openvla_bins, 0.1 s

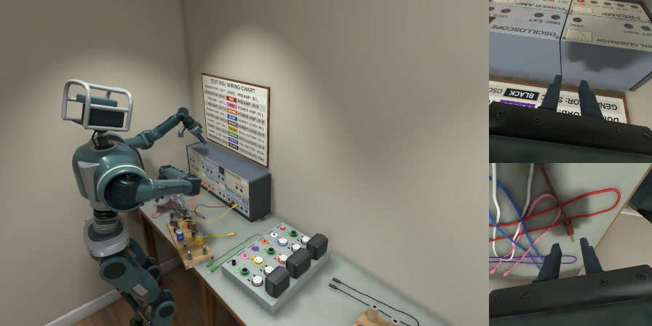R -482 200 1677, -34 76 56, -43 41 -81, 32. L -243 -128 1741, 45 66 61, -52 -36 77, 29. Base. Camera 1779, -2 -90 -44

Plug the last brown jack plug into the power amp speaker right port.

127 133 131 128 128 128 64 128 128 128 128 128 128 66 128 128 128
